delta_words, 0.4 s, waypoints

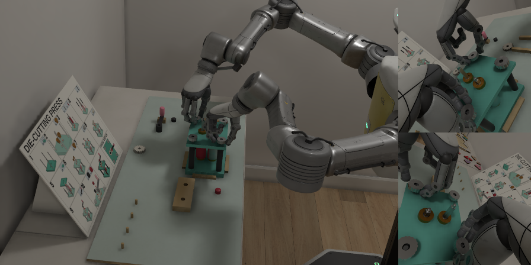R 36 817 1461, 1 100 1, -61 2 -79, 27, tips 15 30 133, 26 73 135, 7 73 135, -11 44 67. L 111 816 1333, 1 100 0, 86 -1 -52, 28, tips 15 -30 134, 26 -75 136, 6 -73 136, -11 -43 69. Base. Camera 958, 3 51 86, 100 -5 0

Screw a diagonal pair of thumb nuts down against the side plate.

R left 2 away 1 tipnear 1 ccw 45 close 8t501503501i500495500m500493501r500500504 L left 1 up 1 away 3 ccw 45 tipleft 1 close 8t500497501i500507500m501506500r500500503 B500500500
